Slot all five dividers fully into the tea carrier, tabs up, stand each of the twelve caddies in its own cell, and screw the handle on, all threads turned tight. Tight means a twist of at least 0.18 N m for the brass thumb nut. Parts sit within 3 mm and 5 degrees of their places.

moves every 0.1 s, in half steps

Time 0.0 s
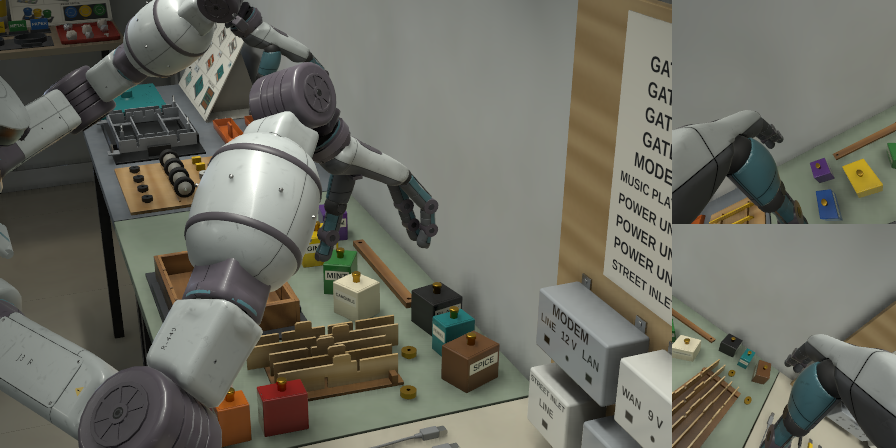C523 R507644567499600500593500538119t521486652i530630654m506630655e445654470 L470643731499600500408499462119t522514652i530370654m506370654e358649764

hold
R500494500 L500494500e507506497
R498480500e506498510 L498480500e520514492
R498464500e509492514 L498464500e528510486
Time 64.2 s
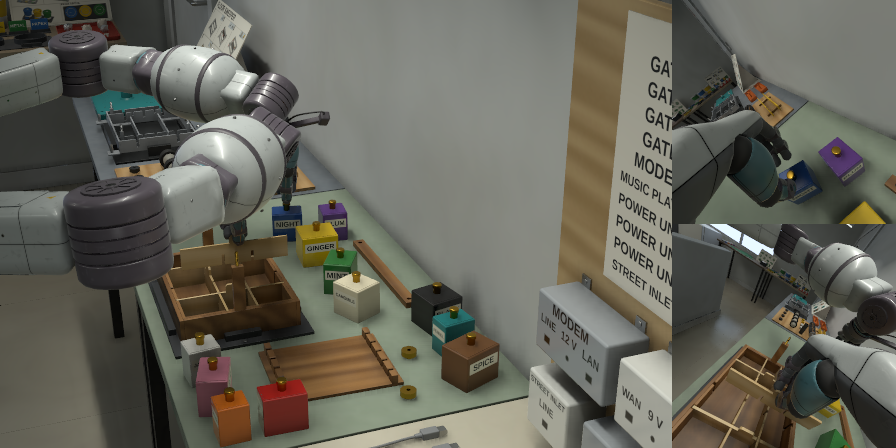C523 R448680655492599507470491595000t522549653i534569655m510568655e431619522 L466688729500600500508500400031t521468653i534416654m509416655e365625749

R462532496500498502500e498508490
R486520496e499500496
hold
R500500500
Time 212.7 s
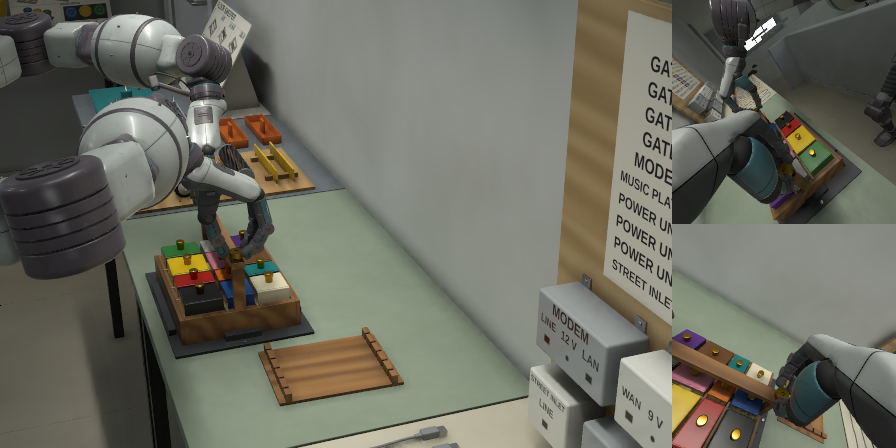C523 R452673626499600501599501513017t521540653i533577654m509576654e421605506 L430672689500600500496500600016t521460653i534425655m509423654e336620768

R502500502496606499500e540452625 L504500499500606502500t500492498i499504499m500504498
R502500502494608499500e533450628 L502500498502608502500t499495499i499503499m500502499e601498436
R502500502494610499500e517428632 L503498496502610502500t499497499i499502499e595484431
R502500502494606499500t501505499e504422622 L503498496504606503500t499498499m500501499
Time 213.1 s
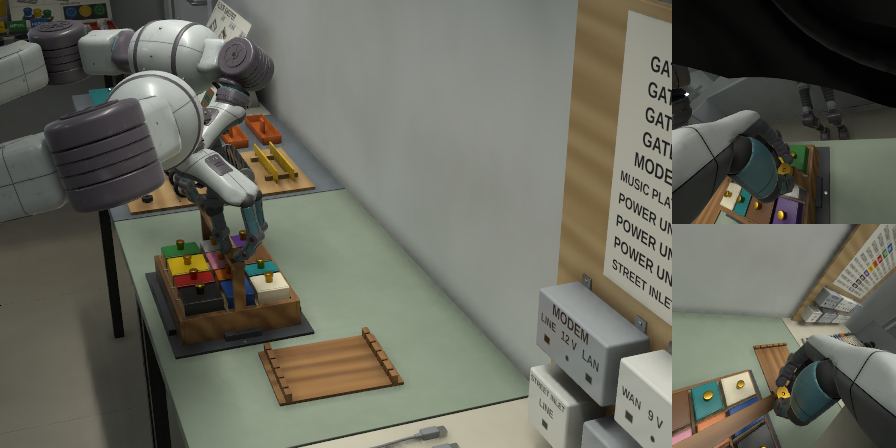C523 R452673627499600502578502437016t521540653i533577654m509576654e427594531 L430672689500600498569501572016t521461653i534425655m509423654e355621756

R502500500496594499500t501504499i500498500m501500500e494432606 L501500496504596503500i499501500m500501500e565472441
R502500500496578499500e497460576 L503500494504580501500e546444448
R502500500496556499500t502503499i500499500e499482550 L501498496504556501500t500494499i500502500m500502500e530438462
R502500498498536502500e497486534 L501498496504534501500t500492499i499505499m500503499e516452472
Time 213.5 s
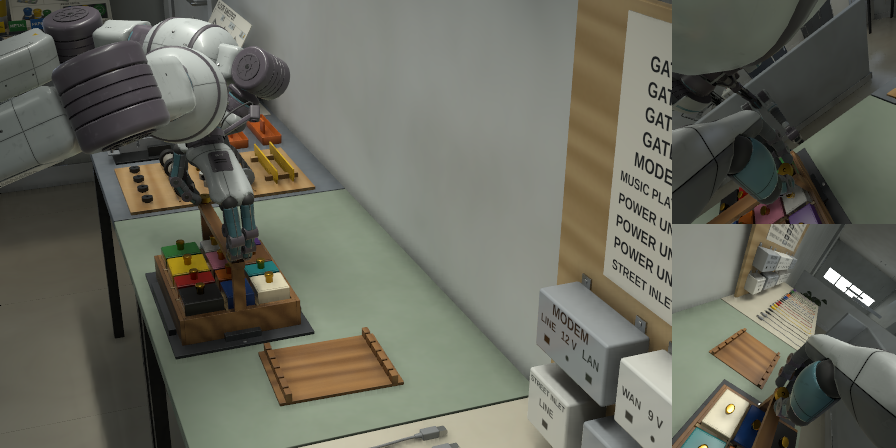C523 R452672627500600501534500406017t520540653i534577655m509577654e427585547 L431672689500600499597501525017t521461653i534424655m509423654e365612746

Rt502502500m499500500 L500500498502516502500t500493499
R500500500498504500500t502504499 Lt500494499i499504499m500502499
Rt502505499m500499500 L500500498502500500500t500496499i500503499m500501499
Lt500497499i500502499
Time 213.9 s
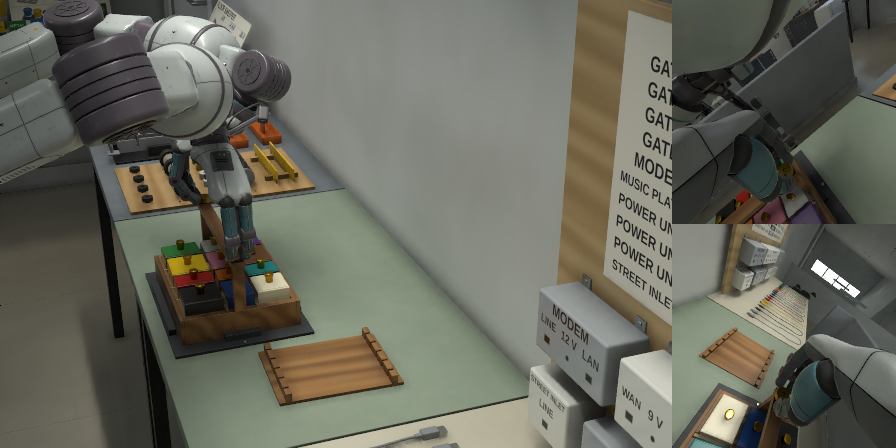C523 R452673627500600500524500403017t521540653i534577655m509577654e426583549 L431672688499600500599501515016t521461653i534425655m509423654e366609744

Rt501503500m500499500 Lt500498500m500501500
R502500498500502500500t500501500i500499500m499500500 L500500500500502500500t500499500i499501500e501488496
R502500498500504500500t500499500i500501500m499501500 L500500500500504500500t499500500i499500500m500500501e499476494
Lt500501500i500499500m500499500e499478494
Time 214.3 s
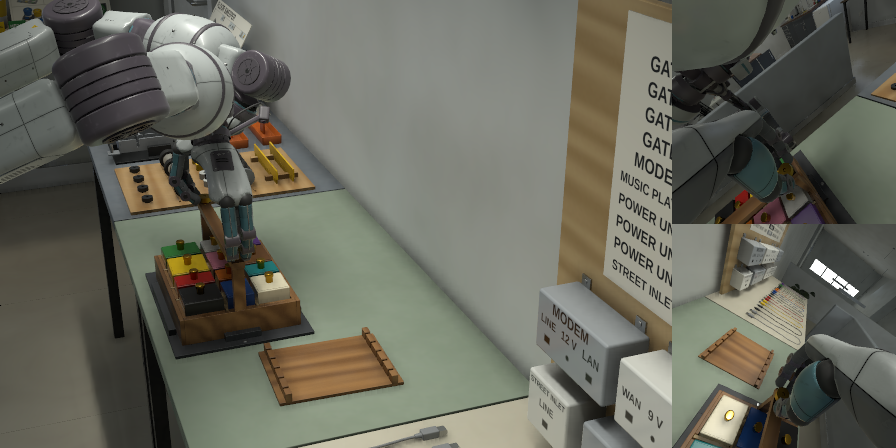C523 R452672627500600500522499402019t520538654i534577655m508577655e426583549 L431672688499600500599501514018t521462654i534424655m509423655e366606744

R500500500t501499500i500502500m500502500 Li500499500
Rt501499500i500502500m500502500 L500500500t500501500i500499500m500498500e501490496
R500498500500496500500t500496500i500504500m500504500 L500496500500496500500t500504500i500496500m500496500
R500498500500482500500i500503500 L500496500500480500500t500505500i500493500m500494500
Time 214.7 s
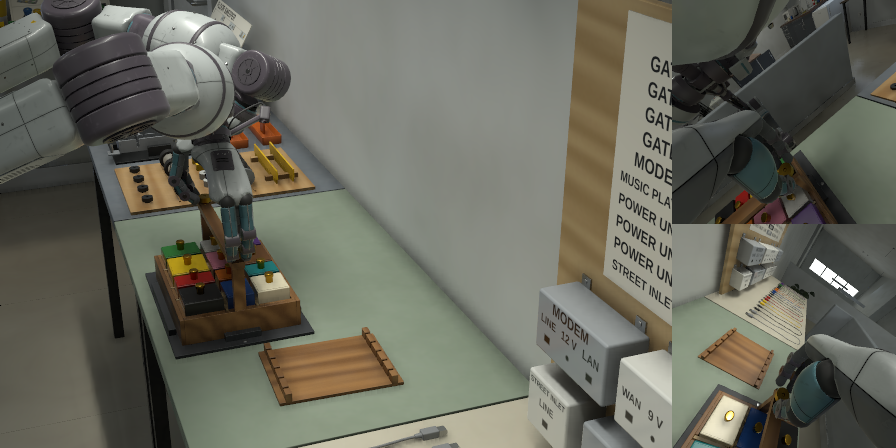C523 R452672627500600499523499403023t521537654i534580655m508580655e426583549 L431672688499600500599501515022t521463654i534422655m509421655e366604743

R500496502500462500500 L500496502500460500500t500503500m500496500
R500494502500438500500t501499500m501501500e489488464 L499496504500438500500i500498500m500499500e469500530
R498496500500420500500 L499498504498420500500
R496496497500408500500e483494423 L498496502498408500500
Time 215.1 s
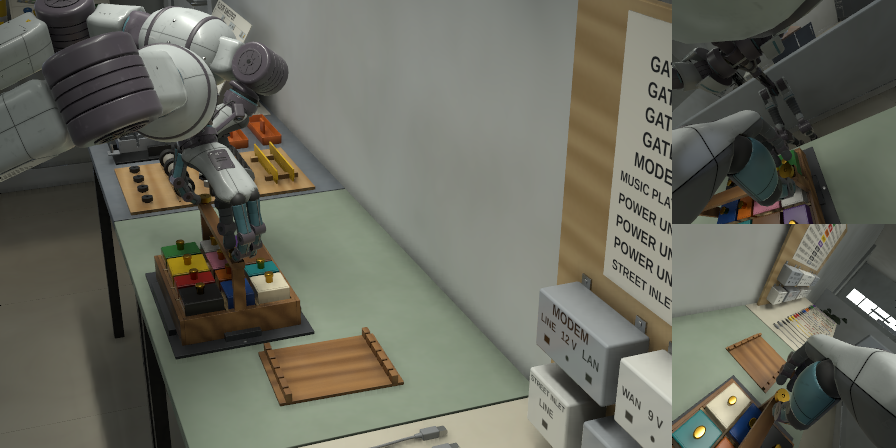C523 R453672627500600499561499421028t521534654i534582655m509582655e425582542 L431671689499600501584501555029t521467654i534417655m509418654e360605749

R496498497502402500500e485518401 L498498502498400500500
R498498498502398500500e487546383 L498498502498398498500
R499502496502398500500 L498498502498400498500
R501500496504400499500e471546380 L500496500498402498500e405490551
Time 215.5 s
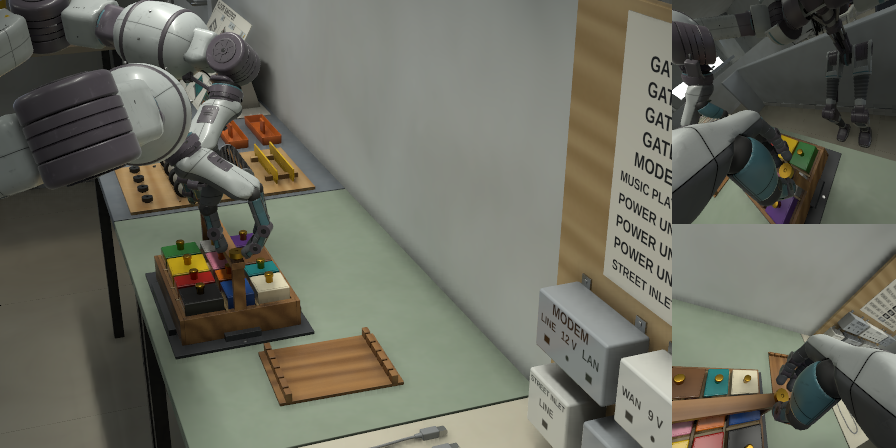C523 R452671627499600498599500485028t521534654i534582655m509582655e421588520 L430671689498600501524499597028t521467654i534418655m509418654e344604760

R498502498504404501500 L498498500496404497500e407478543
R498500498504408501500 L496498501496408497500
R501500496504414501500e468544416 L496500501496414497500
R503500496504420501500 L498500500499420496500
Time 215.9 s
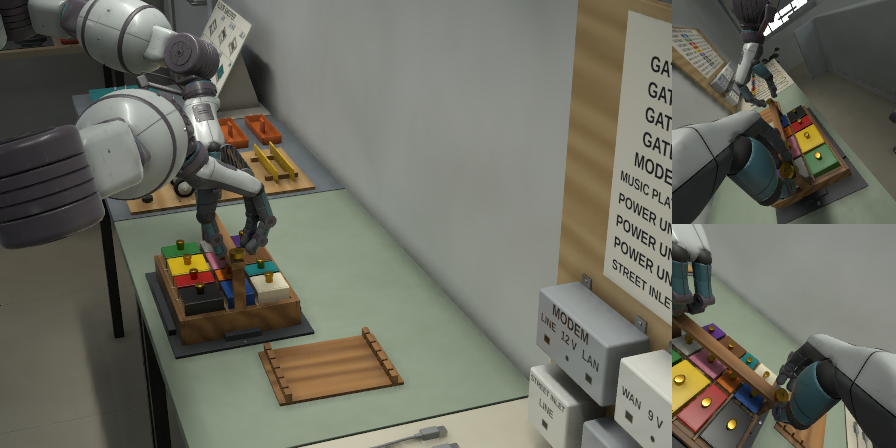C523 R452672626500600498586501551028t521534654i534582655m509582655e415597500 L430671689497600500456499590028t521467654i534418655m509418654e327597767

R504500499504426503500 L500498498499426496500
R502500498504434503500e488528470 L498498498498434498500
R502500498504440503500 L498500498500442498500
R502502498504446503500 L498500498500446498500e488432470
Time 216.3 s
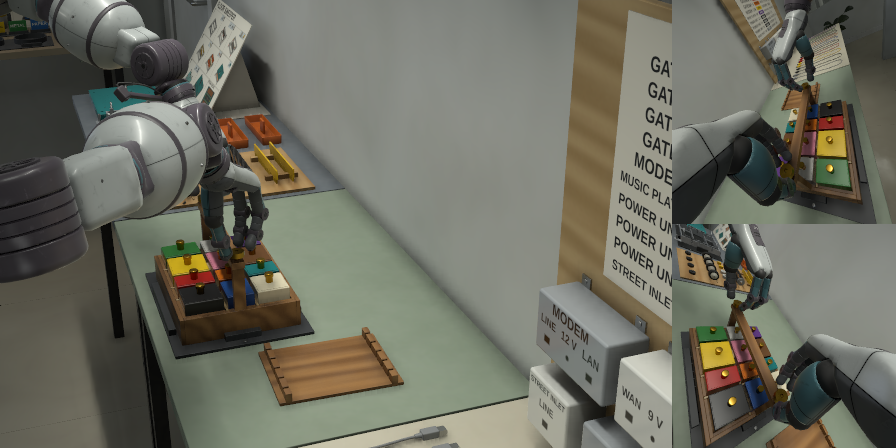C523 R452671626500600499550501587028t521534654i534582655m509582655e412603493 L430672689498600499418499557028t521467654i534418655m509418654e320583763

R502502500502448502500e509546495 L498498498500448498500e492462483
R502500500502448502500 L498500500502448498500e499490494
R504502501502444502500 L500502500502444500500e508510503
R504500503500440502500 L502502500502440500500e519528509
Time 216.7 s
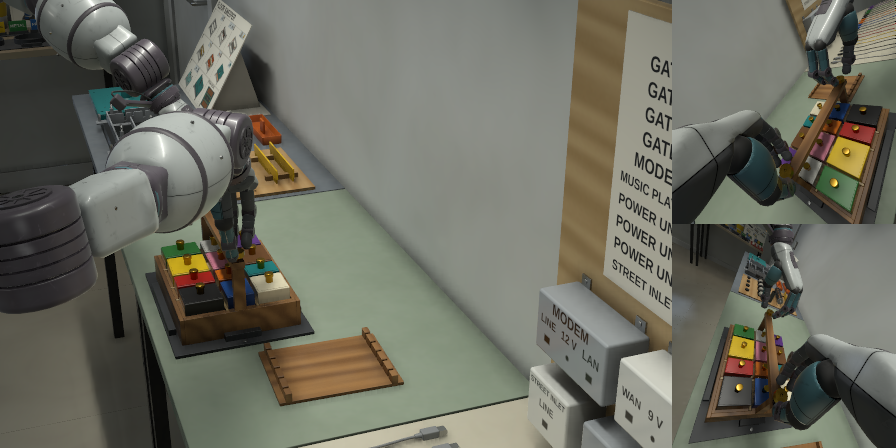C523 R452671626500600500511500599028t521534654i534582655m509582655e415611493 L429672688498600499402498520028t521467654i534418655m509418654e319579762

R502502500500432502500 L502500500502432498500e531540509
R502502500500422502500 L502500500502422498500e550552505
R502502500498412502500 L502500498502412498500e573562497
R502502502498404502500 L502500498502404500500
